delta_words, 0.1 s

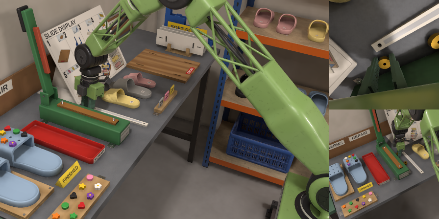R -216 834 1221, -6 100 -7, 79 0 -62, 24. Camera 834, 5 54 84, 100 -10 0

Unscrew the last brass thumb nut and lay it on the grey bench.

R right 0 open 10
